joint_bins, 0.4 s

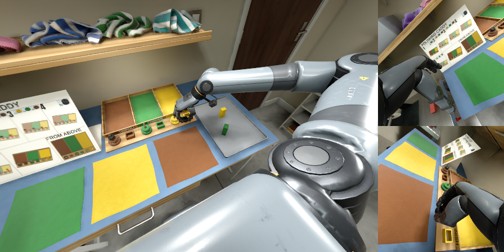R joints 60 90 -68 126 107 -42 -27, 488 -190 938, -1 0 -100, 37 93 0, 19, tips 16 27 123, 25 61 125, 6 64 124, -14 43 56. L joints -42 60 71 122 91 -86 -4, 321 566 1106, 1 0 -100, -100 1 -1, 96, tips 17 13 122, 29 -106 123, 6 -107 125, -18 -107 121. Torso joints 644. Base. Head -26 52. Camera 118 -33 1392, 56 -27 -78, -44 -90 0

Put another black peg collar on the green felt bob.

143 81 117 113 70 125 202 12 128 128 128 128 128 128 128 128 128 128 128 128 128 128 129 128 128 128 128 255 128 128 128 128 128 128 128 128 128 128 128 128 127 128 128 128 128 128
